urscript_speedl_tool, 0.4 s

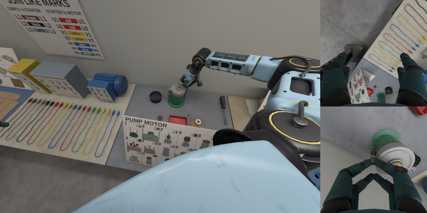R 171 520 509, -10 97 22, -92 0 -40, 4, tips 19 -11 129, 19 9 130, -19 5 130, -19 -5 130. L -495 330 76, 0 100 0, -44 0 90, 112, tips 19 66 131, 19 -66 131, -19 -66 131, -19 66 131. Base. Head -26 57. Camera 684, 0 84 54, 100 0 0

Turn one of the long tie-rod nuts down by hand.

speedl(in_tool([0.006, -0.024, -0.001, 0.34, -0.02, 1.36]), a=5) # right
rq_move(255) # right
set_thumb([0.000, 0.000, 0.000]) # right
set_index([0.000, 0.000, 0.000]) # right
set_middle([0.000, 0.000, 0.000]) # right
set_ring([0.000, 0.000, 0.000]) # right
speedl(in_tool([0.000, 0.000, 0.000, 0.00, 0.00, 0.00]), a=5) # left
rq_move(0) # left
set_thumb([0.000, 0.000, 0.000]) # left
set_index([0.000, 0.000, 0.000]) # left
set_middle([0.000, 0.000, 0.000]) # left
set_ring([0.000, 0.000, 0.000]) # left
set_base([0.000, 0.000, 0.000])
set_head([0.00, 0.00])
